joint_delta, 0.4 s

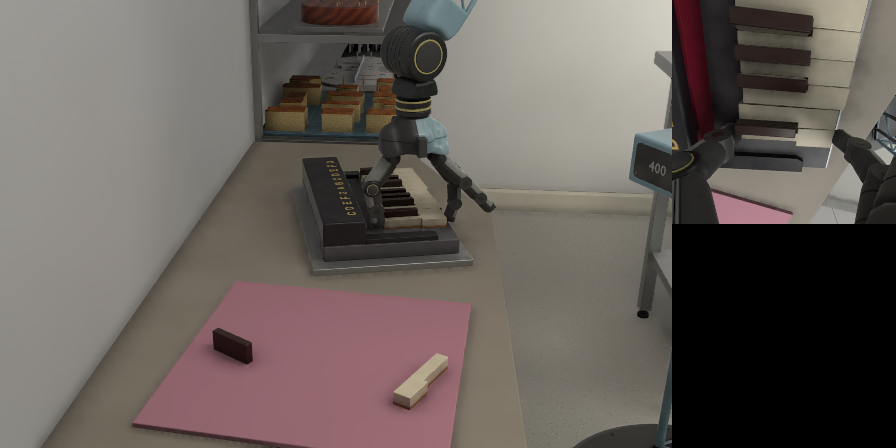R joints 75 39 46 125 -49 37 -160, 470 -305 66, -2 2 -100, -97 23 2, 105, tips 0 -61 177, 30 126 156, 0 67 178, -30 126 155. Torso joints 490. Base. Camera 1117 880 610, -36 -85 -39, -92 39 0

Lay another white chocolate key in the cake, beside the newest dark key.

R500501499499500501500508t500494499i500500500m500504500r500500500 B500500500
